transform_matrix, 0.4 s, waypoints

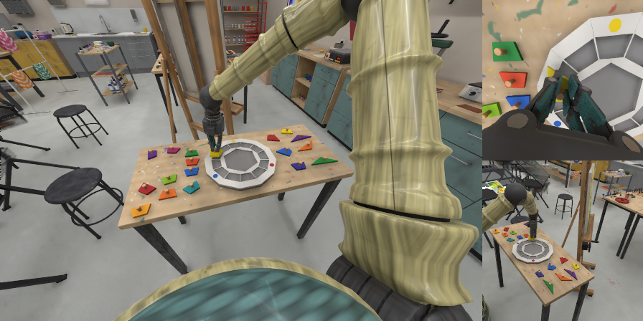R 732 -135 881, 4 2 -100, -47 -88 -3, 13. Base. Head -21 43. Camera 127 -30 1349, 68 -26 -68, -36 -93 0
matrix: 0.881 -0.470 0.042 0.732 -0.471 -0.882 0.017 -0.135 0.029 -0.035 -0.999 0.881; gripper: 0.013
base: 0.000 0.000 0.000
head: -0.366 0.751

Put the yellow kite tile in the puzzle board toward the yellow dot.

matrix: 0.738 -0.671 0.071 0.716 -0.673 -0.740 0.001 -0.218 0.051 -0.049 -0.997 0.880; gripper: 0.000
head: -0.365 0.751
